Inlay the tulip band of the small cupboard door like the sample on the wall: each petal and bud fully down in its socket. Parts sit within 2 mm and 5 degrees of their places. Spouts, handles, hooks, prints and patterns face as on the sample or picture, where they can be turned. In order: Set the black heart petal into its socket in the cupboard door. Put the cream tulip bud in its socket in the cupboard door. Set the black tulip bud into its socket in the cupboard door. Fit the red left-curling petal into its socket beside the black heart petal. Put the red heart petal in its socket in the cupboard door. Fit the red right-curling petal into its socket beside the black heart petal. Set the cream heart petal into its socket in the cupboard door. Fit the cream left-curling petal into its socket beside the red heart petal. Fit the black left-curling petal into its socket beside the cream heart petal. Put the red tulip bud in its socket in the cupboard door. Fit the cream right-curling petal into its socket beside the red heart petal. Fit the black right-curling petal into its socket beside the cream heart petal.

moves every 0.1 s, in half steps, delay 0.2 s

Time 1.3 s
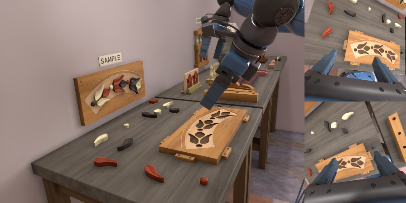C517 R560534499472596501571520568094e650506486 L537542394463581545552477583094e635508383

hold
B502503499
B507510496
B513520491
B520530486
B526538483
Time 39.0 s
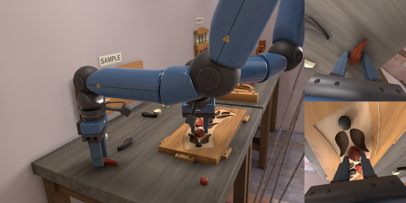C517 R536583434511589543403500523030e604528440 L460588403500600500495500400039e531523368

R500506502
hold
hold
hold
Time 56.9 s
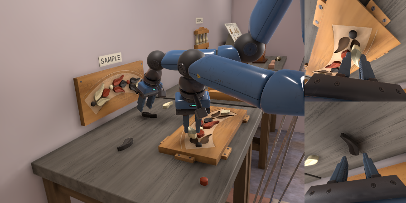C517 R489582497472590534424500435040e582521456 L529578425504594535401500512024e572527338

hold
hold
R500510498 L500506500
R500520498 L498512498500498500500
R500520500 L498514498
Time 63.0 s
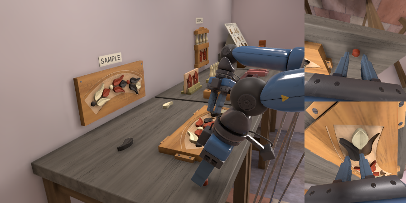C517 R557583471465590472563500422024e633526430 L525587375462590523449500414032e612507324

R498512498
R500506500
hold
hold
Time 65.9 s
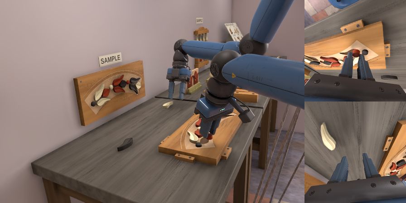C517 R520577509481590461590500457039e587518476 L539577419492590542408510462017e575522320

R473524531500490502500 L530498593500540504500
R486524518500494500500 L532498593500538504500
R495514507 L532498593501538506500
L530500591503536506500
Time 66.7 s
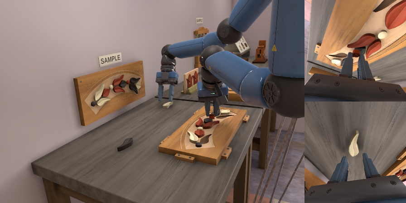C517 R513582517485590458594500465039e576508487 L552577458509590543401503516017e561529355

L512510535500514504500
L509510525502508502500
L503506512502504500500
L500500502500502500500
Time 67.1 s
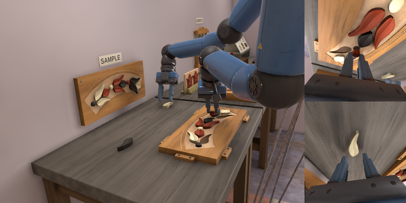C517 R513582517485590458594500465039e576508487 L555579467512590542404500527017e560528363

L500498498
hold
hold
R500500500
R500506500 L500504500
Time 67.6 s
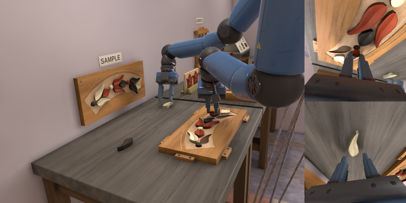C517 R513582517485590458594500465039e576508487 L555579467512590542404500528017e560528363

R500514500 L500512498
R500518500 L500516498
R500516500 L500514498
R498510500 L500514498
R500504500 L500514500
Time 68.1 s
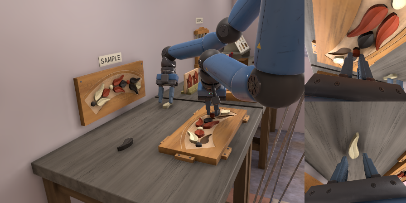C517 R513585517485590458594500465039e575507488 L555582467513590542404500528017e560528363

L500516502
L500520502
hold
R498502502 L500510500500500500500
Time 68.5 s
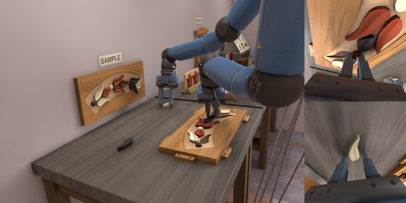C517 R513586517485590458594500465039e575506488 L555584467512590542404500528017e559528364

L500506498
hold
hold
hold
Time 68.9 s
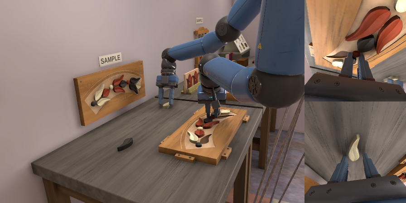C517 R513586517484590458594500465039e575506488 L555584467513590542404500528017e560529363

L500504500
R500500500500500500461 L500504500500500500523
hold
hold
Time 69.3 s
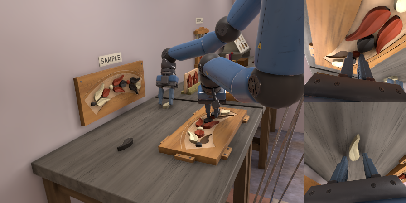C517 R513586517484590458594500465039e575506488 L555584467512590543404500528017e560529363

hold
L500504500
hold
hold
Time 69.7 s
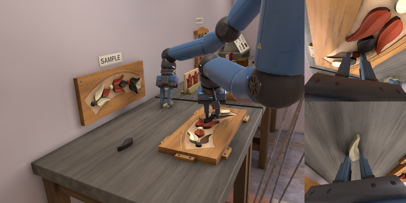C517 R513586517485590458594500465024e575506488 L555584467513590542404500528039e560529363

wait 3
R500486500 L500484500
R500472500 L494466499500500502500
R500478500 L469462491503498510500
R502490496 L441470478506494517500
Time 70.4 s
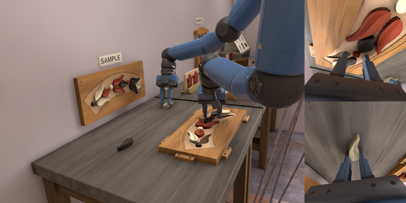C517 R513584517484590459594500465024e576508487 L555582467512590542404500528040e560529363

R505480475 L412478467505492526500
R510468449502498502500 L395486461501490532500
R519472419504498502500 L389492456492490533500
R525484399504500502500 L388496452483490530500
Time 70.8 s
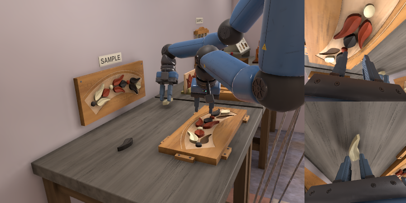C517 R513580514484590459594500465024e580513481 L540576462497589545404485524040e560529356

R526494390504500502500 L392496453475490525500
R526500389504498502500 L396500455468490522500
R526502389 L405504456463492514500
R524502391500498502500 L413504457463492508500
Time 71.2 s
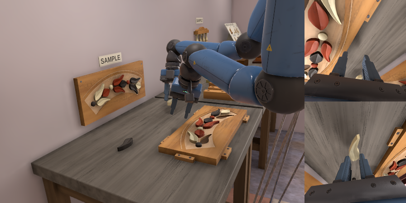C517 R519576492483591463594503465024e593524463 L516575451476592531407469521040e559529360

R524500391 L419502459462492502500
R526500389 L425500460460492498500
R526500389498498500500 L432500463461492494500
R526500390 L438502465463492490500
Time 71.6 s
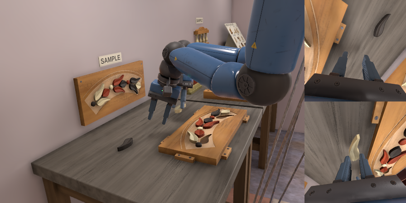C517 R524577468483592464594505466024e607528451 L498576442471596503407471524040e551527371

R524500391496498498500 L442506466462494488500
R526500390494496499500 L446508470464494488500
R525500395494496499500 L455512475470494487500
R523502401494498499500 L465516478474494487500
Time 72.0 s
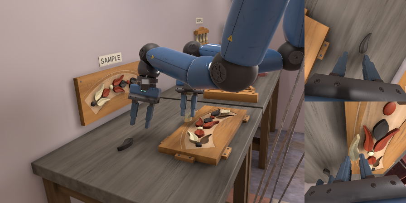C517 R530577444484591463595503468024e618529445 L484577434479595475404486526040e540521384

R519502413496498498500 L476520483481496490500
R514504430496498498500 L485520490487498493500
R512508448496498498500 L493512495
R508508465496500498500 L498504498
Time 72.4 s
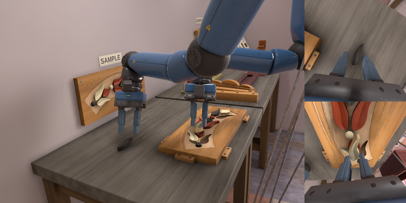C517 R535577424486590460595502470024e623529446 L477581429489590458403499523040e531515392

R504504483
R502502496
hold
hold
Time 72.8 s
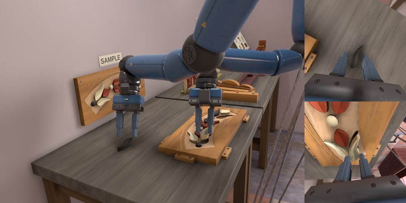C517 R537578417486590458595500470024e624529446 L477582429490590457403500523040e531515392

hold
hold
R500506498 L500508500500498500500
R498514498 L498516500
R498514500 L498518500500498498500
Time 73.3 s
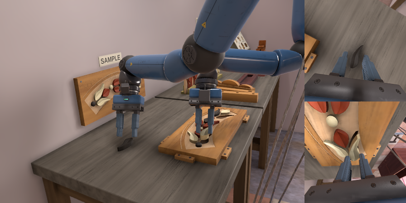C517 R537579417487590458595500470024e624529446 L477583429490590457403500523040e531515392

R498510500 L500514500
R500508500 L500508500500500500500
R502506500
hold
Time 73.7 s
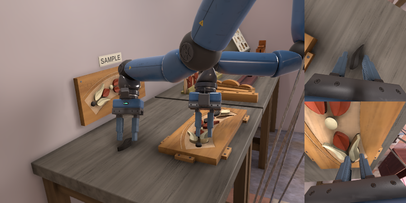C517 R536582417487590458595500470024e624529446 L476586429491590457402501522040e530514393

hold
R500502500
hold
R500502500500500500510 L500500500500500500460
R500502500500500500509
hold
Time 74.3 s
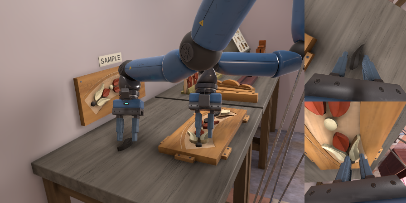C517 R536582417487590458595500470024e624529446 L476586429491590457402500522040e530514393

R500500500
hold
hold
hold
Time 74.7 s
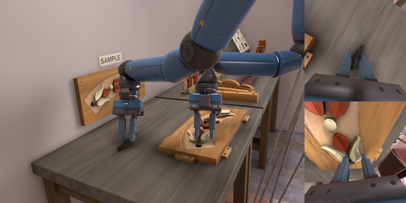C517 R536582417487590458595500470032e624529446 L476586429491590457402500522024e530514393

hold
R500490500 L500484500
R502482500 L502470500
R522486500 L511466505507494505500
R540496500 L519468510513488513500
R532508500 L528474513520482516500
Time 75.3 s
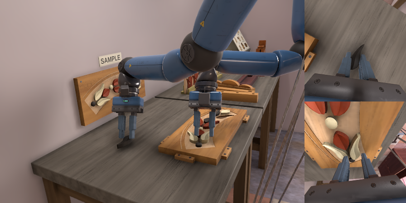C517 R537580417486590458595500470033e626529446 L476582429490590457402500521024e532515391

R512516501 L534480516524478517500
R500520498 L534486518526478515500
R498520496 L532490521526476513500
R500518496 L534492520525474511500
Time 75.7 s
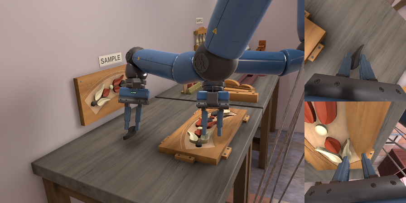C517 R542582418486590458595500470033e630528446 L483577433484594470401485506024e540521384

L534492518527474511500
R502500496 L536494520527474509500
R502482500 L536494520527474505500
R503472524502510498500 L536492520526474503500
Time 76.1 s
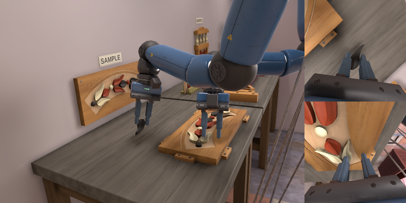C517 R542582418485590458595501469033e630528446 L491575437479597486404477483024e546525377

R506472554504522502500 L540492520526472501500
R512482575505530506500 L543492521526472499500
R514492587505534506500 L542490519526472497500
R514496595507536505500 L542492519525472493500
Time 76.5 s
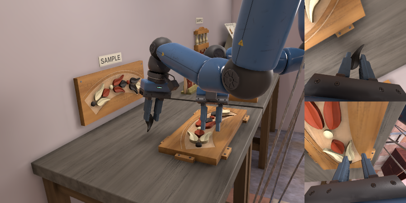C517 R543577425481590462591502460033e635527444 L499573441478598501411480459024e551527371

R512496595511538507500 L542494519525472491500
R512494595511538507500 L540494520523470489500
R514490595511538505500 L542494519521470488500
R516488595510538503500 L545494521521472486500
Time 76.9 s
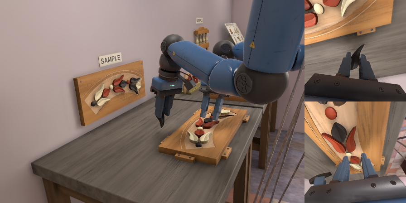C517 R546576445467591473577509436033e642525437 L509572446481597515422494438024e555528366

R515488597512538503500 L546496519520472484500
R515488597512538503500 L546498519518470480500
R517488597512538503500 L544500519516470478500
R517488599512538503500 L544500519514472478500
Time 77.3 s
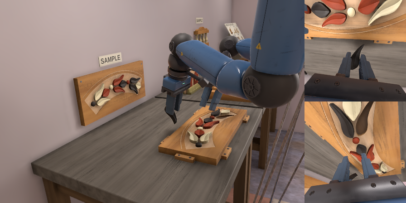C517 R549573466460591491556516418033e641525431 L518570450487596526438513423024e557528362

R519488599512538501500 L546500519512472477500
R519488599510538501500 L546502519507472475500
R519488601510540501500 L546504517505472475500
R519488601510540499500 L546504517505472473500
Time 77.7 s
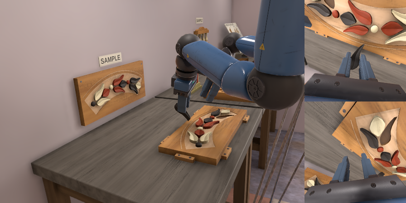C517 R553571487459590509530524408033e635526429 L528571455497594534460530413024e558529361

R519486601508538499500 L546506517503472474500
R521486600508538501500 L546506517499474474500
R521486600508538501500 L546506515497474472500
R520488592506536501500 L546508515495474472500
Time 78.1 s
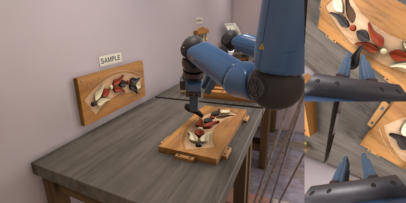C517 R557568509463589526503529404033e627528433 L539572459507593536486537408024e558529362

R517488583506532501500 L546510515493474473500
R516490569504526502500 L546508515489474473500
R512492555504520502500 L544508513487474473500
R509494541504516500500 L543510511485474475500
